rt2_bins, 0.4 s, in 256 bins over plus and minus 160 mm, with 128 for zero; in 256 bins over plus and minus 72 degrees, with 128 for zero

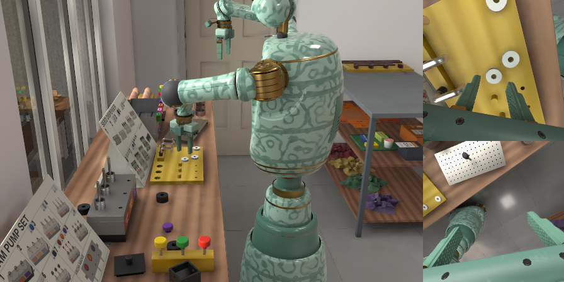R 404 -429 365, 0 0 -100, 0 -100 0, 110. L 439 -10 49, 0 0 -100, -97 23 0, 44. Base. Camera -251 1640 807, 30 -88 -37, -95 -33 0

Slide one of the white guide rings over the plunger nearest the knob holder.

0 128 128 128 128 128 128 0 128 129 127 128 128 128 153 128 128 128
